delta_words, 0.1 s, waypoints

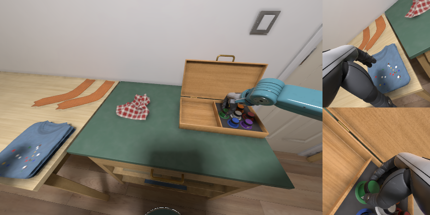R 338 403 386, 0 100 0, 14 0 99, 29, tips 16 24 124, 22 68 126, 4 68 125. L -495 267 62, 0 100 0, 12 0 -99, 96, tips 15 12 123, 21 -106 124, 4 -106 125. Base. Head -7 45. Camera 467, 0 70 71, 100 0 0

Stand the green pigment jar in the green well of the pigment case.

R down 7 close 15t501513497i499491498m500496499 L right 0 B500500500 E501500
